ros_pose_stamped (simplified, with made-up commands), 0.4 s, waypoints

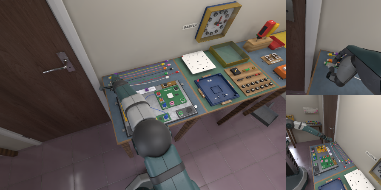R -127 769 39, -36 17 -92, 24 97 9, 2, tips 19 34 107, 19 58 108, 6 44 62. Base. Head 77 58. Camera -45 241 742, 11 51 -85, 98 -22 0
pose: {position: {x: -0.1266, y: 0.7692, z: 0.0386}, orientation: {x: -0.111, y: -0.972, z: -0.066, w: 0.195}}
gripper: {position: 0.0023}
thumb: {thumb_x: 0.0189, thumb_y: 0.0341, thumb_z: 0.1066}
index: {index_x: 0.0191, index_y: 0.0583, index_z: 0.1084}
middle: {middle_x: 0.0064, middle_y: 0.0445, middle_z: 0.0623}
base: {forward: 0.0000, left: 0.0000, turn_left: 0.000}
head: {pan: 1.350, tilt: 1.019}

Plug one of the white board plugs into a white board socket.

pose: {position: {x: -0.1518, y: 0.7401, z: 0.0704}, orientation: {x: 0.091, y: -0.989, z: -0.103, w: 0.045}}
gripper: {position: 0.0000}
thumb: {thumb_x: 0.0186, thumb_y: 0.0459, thumb_z: 0.0995}
index: {index_x: 0.0207, index_y: 0.0452, index_z: 0.1004}
middle: {middle_x: 0.0064, middle_y: 0.0449, middle_z: 0.0615}
base: {forward: -0.0001, left: 0.0000, turn_left: 0.000}
head: {pan: 1.348, tilt: 1.019}
